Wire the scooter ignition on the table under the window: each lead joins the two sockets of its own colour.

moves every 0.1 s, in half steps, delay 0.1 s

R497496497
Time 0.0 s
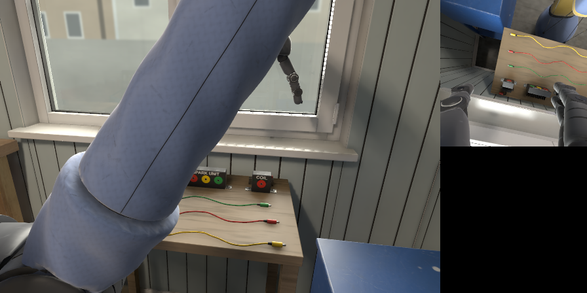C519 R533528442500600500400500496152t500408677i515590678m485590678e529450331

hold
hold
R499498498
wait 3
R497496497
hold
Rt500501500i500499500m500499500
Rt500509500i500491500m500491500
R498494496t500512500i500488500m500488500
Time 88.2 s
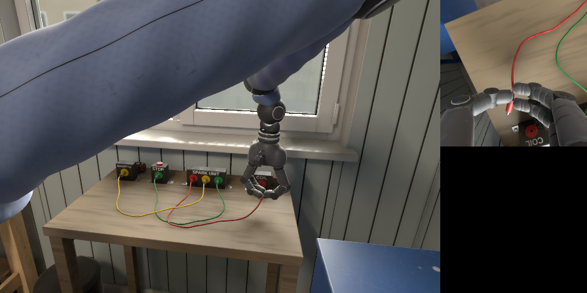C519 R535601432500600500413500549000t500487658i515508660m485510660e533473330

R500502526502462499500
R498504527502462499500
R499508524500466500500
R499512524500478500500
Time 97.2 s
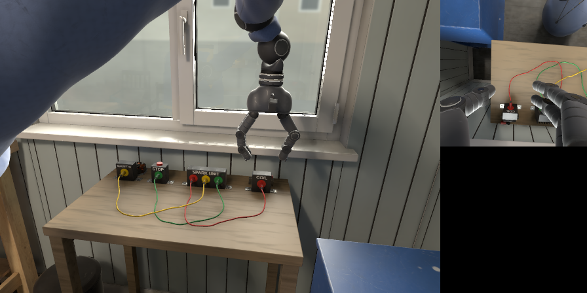C519 R532561421500600500401500513072t500452676i515546678m485547678e519448313

hold
hold
hold
hold
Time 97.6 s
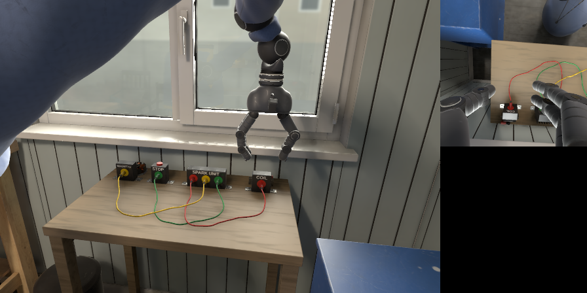C519 R532561421500600500401500513072t500452676i515546678m485547678e519448312

hold
hold
hold
hold
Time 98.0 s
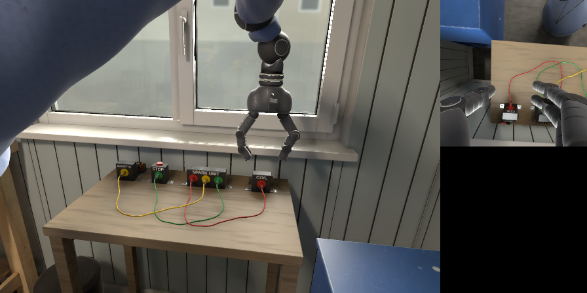C519 R532561421500600500401500513072t500452676i515546678m485547678e519448312

done
